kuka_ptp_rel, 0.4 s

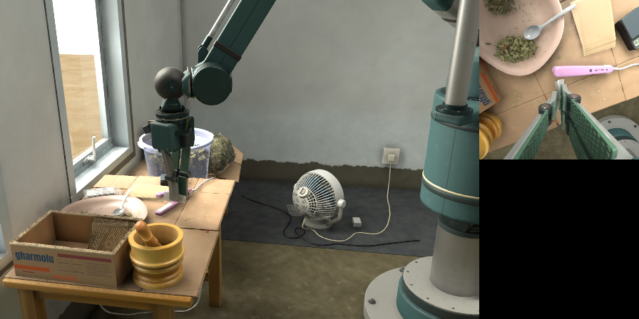R joints -64 55 147 0 90 -139, 411 794 82, 0 0 -100, 39 -92 0, 6. Torso joints 16. Camera -703 1375 642, 76 -54 -35, -58 -81 0

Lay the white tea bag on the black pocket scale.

PTP_REL {A1 0.80, A2 -5.71, A3 -0.96, A4 -2.24, A5 -5.85, A6 -1.86}
GRIP(4.0)
